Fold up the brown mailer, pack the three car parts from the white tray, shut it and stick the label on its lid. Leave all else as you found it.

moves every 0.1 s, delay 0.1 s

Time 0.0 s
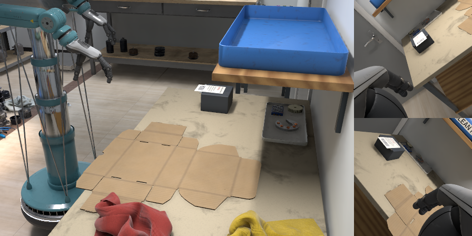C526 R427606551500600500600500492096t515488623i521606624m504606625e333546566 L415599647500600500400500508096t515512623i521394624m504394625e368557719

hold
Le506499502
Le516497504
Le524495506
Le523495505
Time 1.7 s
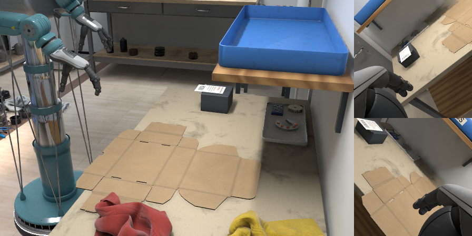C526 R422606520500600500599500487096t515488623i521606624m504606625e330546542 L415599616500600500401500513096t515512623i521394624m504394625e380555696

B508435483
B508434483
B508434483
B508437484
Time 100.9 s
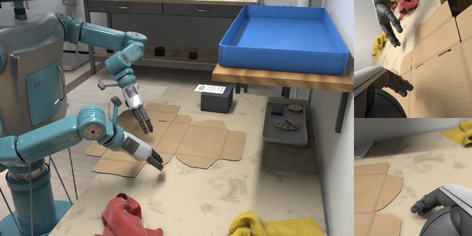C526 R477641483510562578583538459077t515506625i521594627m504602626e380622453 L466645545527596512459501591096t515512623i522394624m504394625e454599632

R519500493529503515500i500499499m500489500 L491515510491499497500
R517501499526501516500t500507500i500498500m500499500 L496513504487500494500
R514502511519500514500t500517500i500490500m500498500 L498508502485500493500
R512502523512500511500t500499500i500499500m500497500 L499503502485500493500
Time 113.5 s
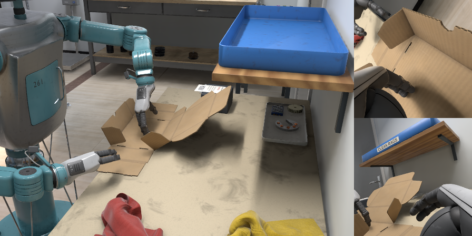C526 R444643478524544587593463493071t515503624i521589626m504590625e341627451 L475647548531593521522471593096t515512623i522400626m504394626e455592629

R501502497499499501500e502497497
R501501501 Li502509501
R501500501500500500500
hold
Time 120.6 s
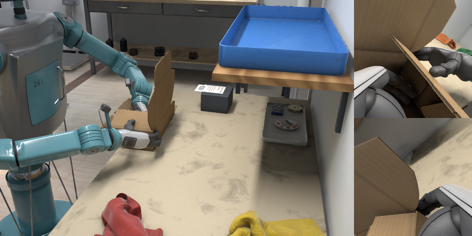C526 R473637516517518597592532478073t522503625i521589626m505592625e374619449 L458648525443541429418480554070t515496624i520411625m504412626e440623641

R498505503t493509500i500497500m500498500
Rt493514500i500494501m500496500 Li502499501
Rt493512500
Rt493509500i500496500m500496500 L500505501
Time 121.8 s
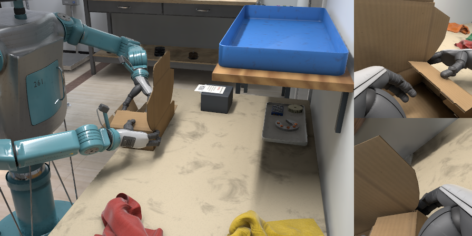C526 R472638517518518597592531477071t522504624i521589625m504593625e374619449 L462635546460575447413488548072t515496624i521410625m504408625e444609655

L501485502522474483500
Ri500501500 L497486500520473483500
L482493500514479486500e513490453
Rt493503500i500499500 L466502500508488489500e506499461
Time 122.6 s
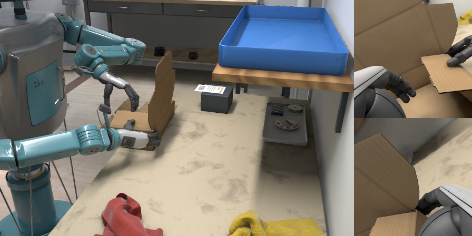C526 R472638517518518597592531477073t522504624i521589625m505593625e374619449 L448635547512594469401514505071t515496624i521410625m504410625e452605628

R499504499 L512508486498500487500
Rt493505500i500498500 L518496484497500485500
Rt493504500i500499500 L513488484496500485500e502492486
Rt494503500m499498500 L504487485496500487500
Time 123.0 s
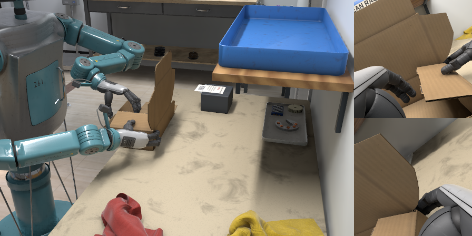C526 R472638517518518597592531477071t521505624i521589625m505593625e374619449 L454636542530589466406534504073t515498624i521410625m504410625e451607623

Rt494502500 L499492483
Ri500500501 L498499482500500501500t501497500
Rt494501500 L499505484497500507500
R499503499499500500500 L499508488493500509500
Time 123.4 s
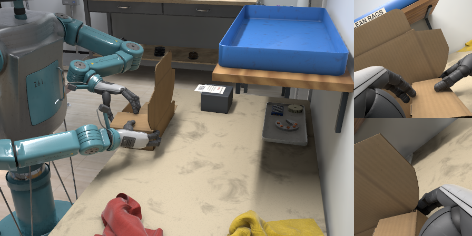C526 R472638517518518597592531477072t520505624i521589626m504593625e374619449 L454634534535586463408539503072t515497624i521410625m504410625e451606616

R499503499t495503500i500499499 L499506494494500506500
Rt497507500i500496499m500496500
Rt498508500i500495500 Lt501498501
Rt498507500i500496500 Li500501500
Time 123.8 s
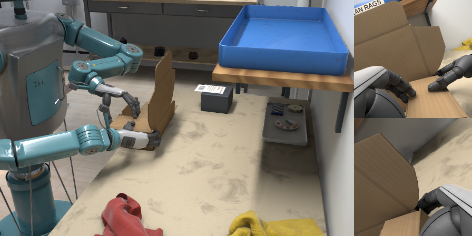C526 R472638516518518597592531477070t518506624i521588625m504593625e374619449 L453636532530586458406533501072t515496624i521410625m504410625e450609616

Rt497504500i500498500
Rt497502500i500499500
R500503498500498501500t497501500i500501500m500498500 L502504499501501506500e502497503
R501502497503495504500t497500500 L506512499504503517500m501501501e502498509
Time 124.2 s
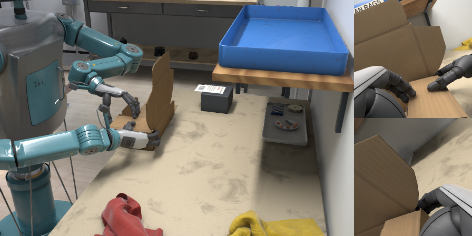C526 R472638516517518597592531477068t518507624i521587625m505592625e373619449 L453636532529586458405532501071t515496625i521410625m504410625e450609616

R503502495507488507500m499499500 L508515498506504524500e502499512
R505501491512480508500t499497500i500502500m499498500 L507514496505505525500e501498511
R505501490514476502500m499497500 L505512495504505522500t500498500i500499500
R502504491511477493500m499496500 L503509495503503516500
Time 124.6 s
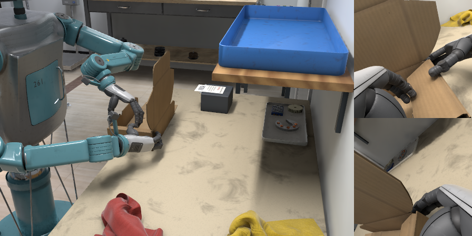C526 R473638514495507600591541502070t515506624i521589625m504593625e379622454 L454640531498593462400501508070t516496625i521411625m505411626e451607620

R498506495504484483500 L501507495502502511500m500500499
R494507500497493474500m500495500 L499504494501501509500t500498499
R492508503493502474500 L498504493501500510500
R492506505494509482500m500495501 L497505491502500512500t500497500
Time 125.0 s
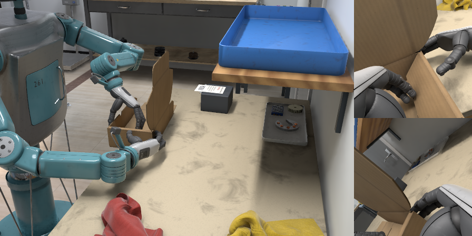C526 R472640512479507597597514520071t515504624i522590625m504591625e388627463 L454643529481592465402484510071t515497624i521411625m505411625e451607620

R494503505496510491500m500495501 L498505490501500511500
R496502505498506497500i499499500 L498503488501501507500
R498502507 L499501487500502502500t502495501i500500501
R499502508i499498500e497500498 L500500486500503499500
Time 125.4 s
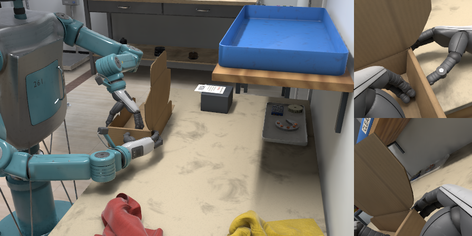C526 R471641513490514599600503509072t515503624i521590625m504589626e380631462 L453644525470589467405471510074t513499624i519409625m505411625e450608616

R499503510m501497499 L500500484499503497500t504493501i502500501
R499503512i500499500 L500500483498503497500t504492501
R499503514t501504501i501499500 L499501485498503501500t503493501i506497500
Rt501505501 L499503490499503508500t502491501i506500500m500502500
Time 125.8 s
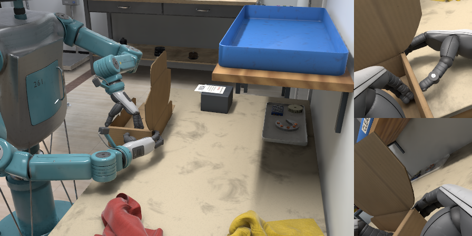C526 R471641513490513599599503510075t514500624i521590625m504590625e380630462 L453644521472590468404474512074t513500624i516411626m504411625e450608612

Rt501506501 L499504495500502510500t502488501i505503500m500503500
Rt501507501 L499504495
Rt502508501 Lt502489501i505504501
Rt502509501 L499502495t502491501i505503501m500501500
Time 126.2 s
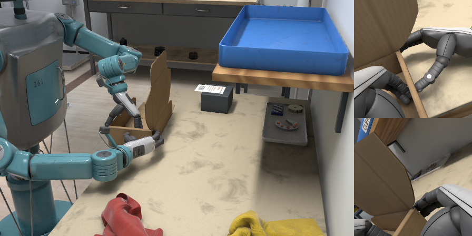C526 R471641514489513598599503511075t514500624i521590625m504590625e381630462 L452644521464588468407466512074t513499624i516408625m504413625e449608611

Rt502509501 Lt503493501i505502501
R501503508t502510501i500498501 L501502496t503494501i505501501m500499500
R507503504499503500500t502511501 L503502498t502495501
R510502500t502511501 L502502502499502501500
R510502496500501500500t502512501i500498500 L495502508499500500500t501493501i504503501m501501500e502500509
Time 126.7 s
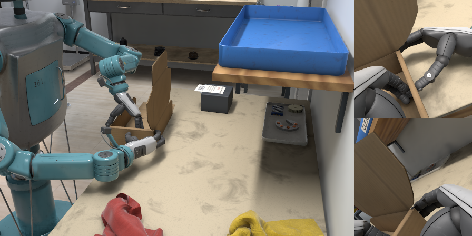C526 R473641514490514599599503510074t515500624i521590626m504589625e382630463 L453644521464588468407466512075t514499624i517407625m503412625e449608611

R507502495500500500500t502512501m500498500 L489501513499498499500t500491501i503506501
R504501495499500500500i500500499m500499500 L488500515500498498500t500492500m500502500
Rt500499500m500502500 L491500512500499498500t500502499i501501499m500498500
Rt499494499i500501500m500503500
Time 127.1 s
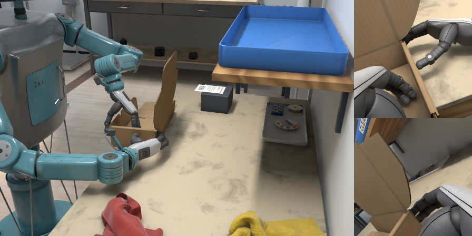C526 R475642512489514598599503511061t517512625i521589625m504587625e385629464 L449645526467588467406469509063t515490625i521412626m504413625e450609616

Rt499493499 Lt500506500
Rt499495499 Li500499500
R500500500t499497500 L500500500
hold
hold
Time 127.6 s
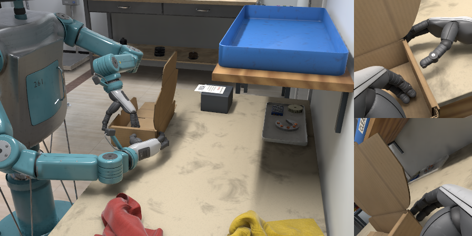C526 R475642512489514598599503511070t515504624i521590626m504590625e385629464 L449645527468588466405469510071t515497624i521410625m504411625e450609617

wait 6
L500492499503502497500
R500500501 L501483498505504494500
L502473497507505491500
L502468497509506490500
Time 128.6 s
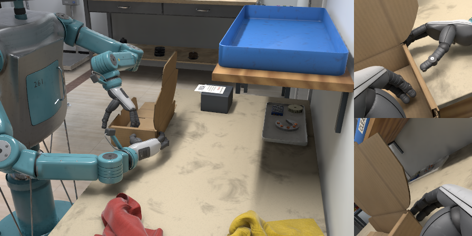C526 R475642512489514598599503511071t515504624i521590626m504590625e385629464 L449641527471591471404473511071t515497624i521410625m504411625e451606615

L503471494508506490500
L505479492506504492500
L507490489504502496500
L507498487
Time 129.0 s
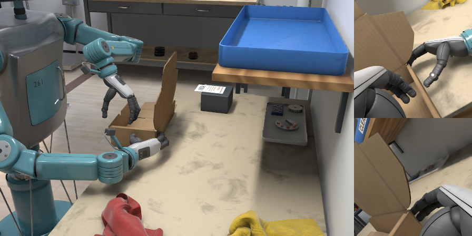C526 R475642512489514598599503511071t515504624i521590626m504590625e385629464 L451630525482597483403484516071t515497624i521410625m504411625e452596607

L505502491
hold
hold
hold
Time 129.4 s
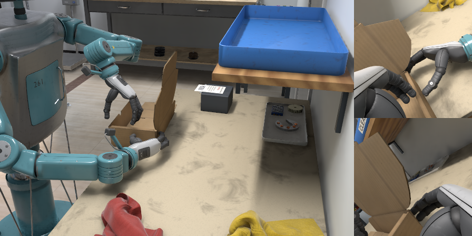C526 R475642512489514598599503511071t515504624i521590626m504590625e385629464 L453630521482597485403485516071t515497624i521410625m504411625e451595603

R497500503500499500500 L500506500
R495500506500498500500 L499512500
R495500506 L500514500e500504503
R496500503 L499515500
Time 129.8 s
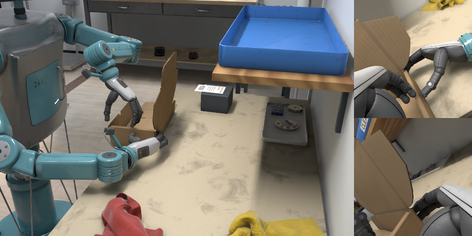C526 R474641514488514598599503512071t515504624i521591625m504590625e385630464 L453632521483597484402486516071t515497624i521411625m504411625e451596604

R497501501 L499519500
R497501501i500497500 L498523501
L498522501502501503500i501497501
Ri500496500 Li501495501
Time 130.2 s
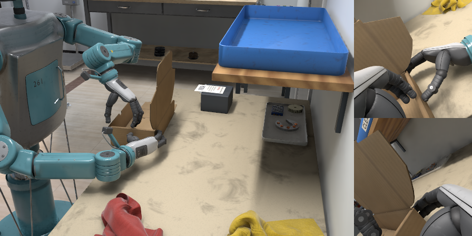C526 R473641514488514598599503512073t515504624i521592625m504591625e384630464 L454633521487597481402490516069t515497624i521414624m504411625e451596605

Rm499498500 Li500494501
Rm499497501
Rt501500500i500496501 L497518500i500492501
R504501499501497501500 L498508501
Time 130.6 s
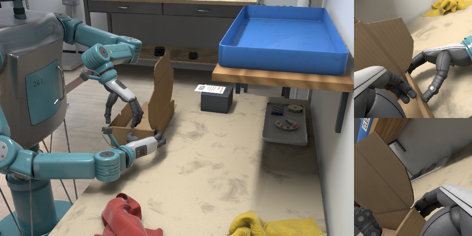C526 R472641514488514598599503512072t515504624i521591625m504591625e383630464 L454633521489597481402492516069t515497624i521414625m504411625e451597605

R507501497500495501500i500495501m500497500 L500498503503501506500i500492501
R506499490493497501500i500496500 L509492506498499503500i500493501
R501494484485500500500i500499500m500500499 L518490510493497499500i500495500
R489488479478506499500i500502500m500501500 L522499512490496495500i500503500
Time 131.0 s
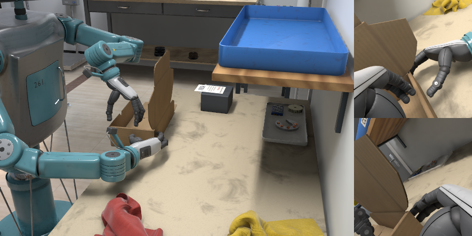C526 R474642511484520597599505516068t516504624i521586626m504588626e387628464 L456631523487597479402490516074t515497624i521405626m504411625e452596606

R478485479474511499500i500503500 L522513511490497494500i500505499
R469480485476516498500t499500500 L515525507493498496500
R463477493480518497500 L506530503i500502500e497515511
R462474501484516497500 L500529499e496511503
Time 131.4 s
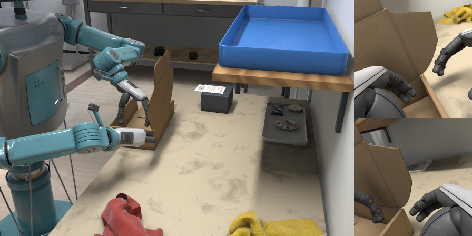C526 R465636503502553585600505495070t515504624i521589626m504589626e373617447 L464637526494594468401498512071t515497624i521410625m504411625e453602617

R468474504485510499500 L499522495
R475476506484505501500 L498516491
R481479506484502503500 L497511488
R487484504488501502500 L498506489
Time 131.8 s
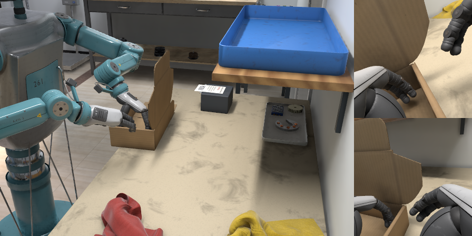C526 R453626504513571569598500481070t515504624i521589626m504589626e360602438 L463646524494594468401498512071t515497624i521410626m504411625e451606616

R494492502494500501500
L500501499
hold
hold
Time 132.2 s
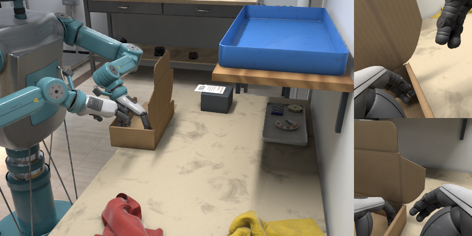C526 R450623504512577563598500481070t515504624i521589626m504589626e361600437 L463647522494594468401498512071t515497624i521410626m504411625e450607613

hold
B500499500
B500497500
B500495500
B500493500
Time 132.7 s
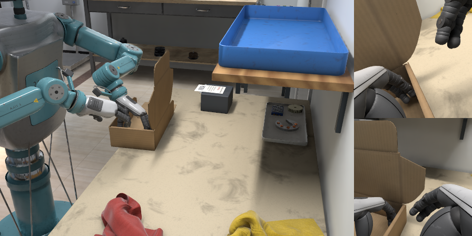C526 R450623504512577563598500481070t515504624i521589626m504589626e361600436 L462647521494594468401498512071t515497624i521410626m504411625e450607613

B500492500
B500492500
B500491500
B500490500
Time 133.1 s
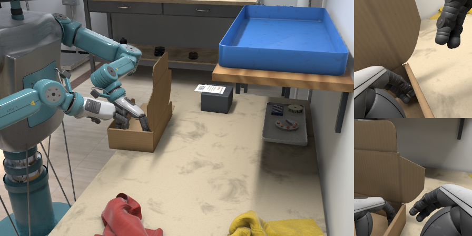C526 R449623500512577563598500481070t515504624i521589626m504589626e360600433 L462647518494594468401498512071t515497624i521410626m504411625e449607610

B500490500
B500490500
B500490501
B500491501
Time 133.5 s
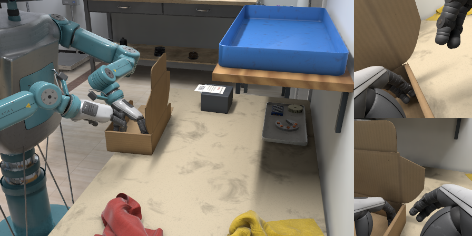C526 R448623496512577563598500481070t515504624i521589626m504589626e359600429 L461647513494594468401498512071t515497624i521410626m504411625e448607605

B500492500
B500493500
B500494500
B500495500
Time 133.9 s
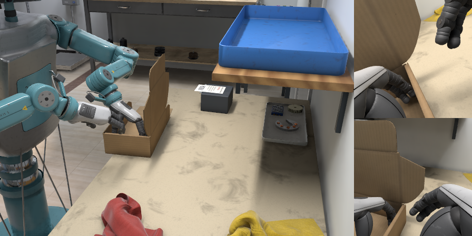C526 R448623493512577563598500481070t515504624i521589626m504589626e359600425 L460647510494594468401498512071t515497624i521410626m504411625e447607602

hold
B500499500
B500499500
B500498500
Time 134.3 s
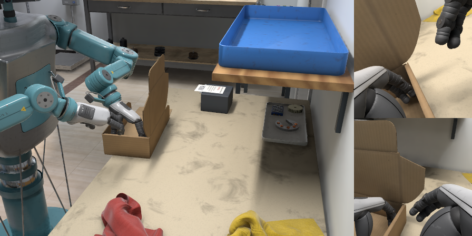C526 R447623492512577563598500481070t515504624i521589626m504589626e358600424 L459647509494594468401498512071t515497624i521410626m504411625e447607601

B500496500
B500495500
B500493500
B500492500
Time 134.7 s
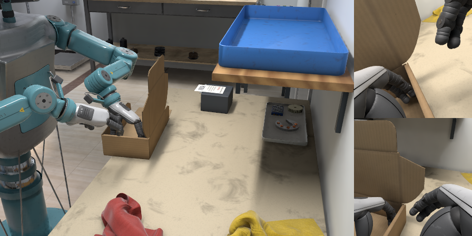C526 R447623490512577563598500481070t515504624i521589626m504589626e358600423 L459647507494594468401498512071t515497624i521410626m504411625e446607599

B500491500
B500491500
B500490500
B500490500
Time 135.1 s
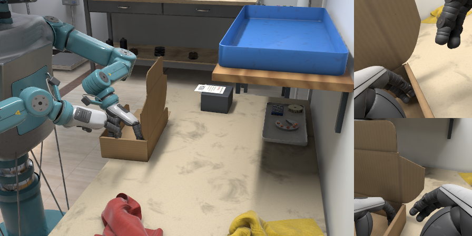C526 R446623486512577563598500481070t515504624i521589626m504589626e357600419 L458647503494594468401498512071t515497624i521410626m504411625e445607595

B500490500
B500491500
B500491500
B500492501
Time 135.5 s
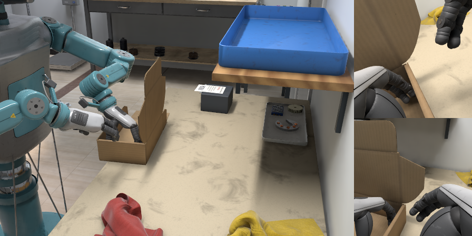C526 R445623482512577563598500481070t515504624i521589626m504589626e356600415 L457647499494594468401498512071t515497624i521410626m504411625e444607591

B500493501
B500494500
B500495500
hold
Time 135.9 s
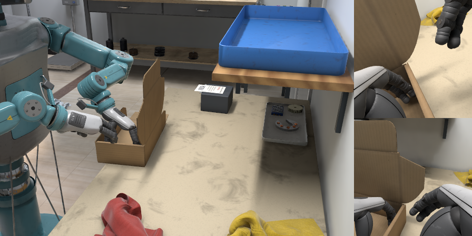C526 R444623479512577563598500481070t515504624i521589626m504589626e355600412 L456647497494594468401498512071t515497624i521410626m504411625e444607588

hold
B500499500
B500496500
B500493500
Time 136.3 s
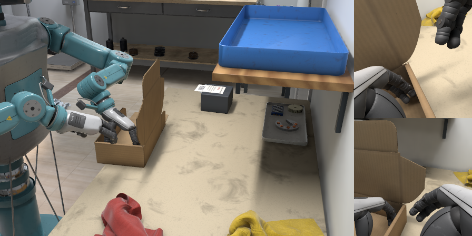C526 R444623479512577563598500481070t515504624i521589626m504589626e355600411 L456647496494594468401498512071t515497624i521410626m504411625e443607588

B500491500
B500491500
B500492500
B500494500
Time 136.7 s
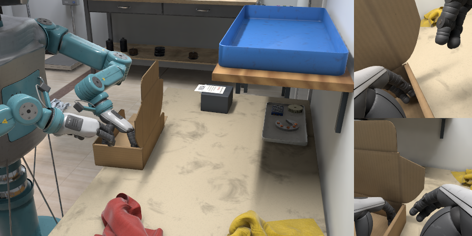C526 R443623475512577563598500481070t515504624i521589626m504589626e354600408 L455647492494594468401498512071t515497624i521410626m504411625e442607584

B500496500
hold
hold
hold
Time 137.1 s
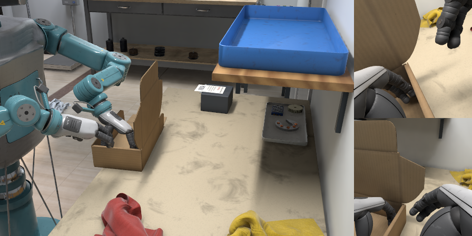C526 R443623473512577563598500481070t515504624i521589626m504589626e354600406 L455647491494594468401498512071t515497624i521410626m504411625e442607582

L502492512
L503483524500499500500
L505468529
L505459529e509479526
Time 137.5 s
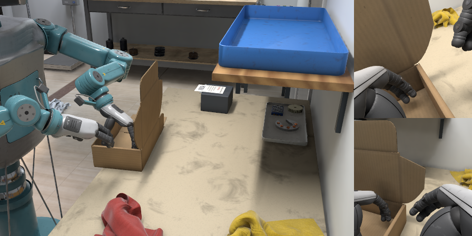C526 R443623474512577563598500481070t515504624i521589626m504589626e354600406 L456642497495594467401498511071t515497624i521410626m504411625e443605587

L504462536498501500500e507480538
L502473546495502501500
L500483554493503501500
R500500501 L500489556491504501500
